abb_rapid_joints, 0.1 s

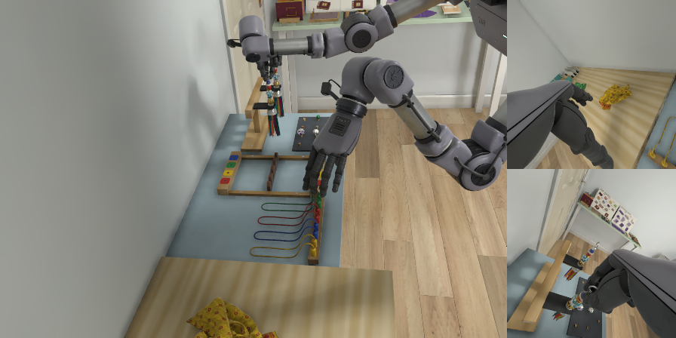R joints 61 2 33 -33 -109 110, 624 -399 274, 0 0 -100, -49 -87 0, 4, tips 15 36 124, 21 53 126, 5 56 125, -12 42 56, -28 40 51. L joints 30 8 115 160 111 -147, 560 266 330, 9 0 -100, -67 -74 -7, 96, tips 15 12 123, 26 -105 124, 5 -106 125, -16 -106 122, -40 -102 103. Torso joints 599. Base. Camera 712 1066 934, 0 -82 -58, -99 8 -11
T_ROB_R: MoveAbsJ [61.0,2.4,33.3,-33.5,-109.5,109.8], vmax, fine, tool0;
T_ROB_R: g_MoveTo 3.8;
T_ROB_R: Set_thumb [14.7,36.0,124.2];
T_ROB_R: Set_index [20.9,53.3,125.7];
T_ROB_R: Set_middle [5.0,56.3,125.1];
T_ROB_R: Set_ring [-11.7,42.4,55.9];
T_ROB_R: Set_little [-27.7,40.0,51.0];
T_ROB_L: MoveAbsJ [29.8,7.6,115.1,159.7,111.4,-146.5], vmax, fine, tool0;
T_ROB_L: g_MoveTo 96.0;
T_ROB_L: Set_thumb [15.0,12.0,123.1];
T_ROB_L: Set_index [25.9,-105.4,124.4];
T_ROB_L: Set_middle [5.0,-106.2,125.3];
T_ROB_L: Set_ring [-16.1,-106.4,121.7];
T_ROB_L: Set_little [-39.7,-102.0,103.2];
Set_torso [598.7];
Set_base [0.0,0.0,0.0];

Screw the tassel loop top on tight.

T_ROB_R: MoveAbsJ [60.7,2.4,33.7,-33.6,-109.3,109.3], vmax, fine, tool0;
T_ROB_R: g_MoveTo 0.0;
T_ROB_R: Set_thumb [15.7,45.9,121.2];
T_ROB_R: Set_index [21.0,48.3,123.7];
T_ROB_R: Set_middle [5.0,51.3,123.1];
T_ROB_R: Set_ring [-11.6,42.1,56.2];
T_ROB_R: Set_little [-27.5,40.0,50.9];
T_ROB_L: MoveAbsJ [29.9,7.6,115.1,159.7,111.4,-146.5], vmax, fine, tool0;
Set_base [0.1,-0.1,0.0];
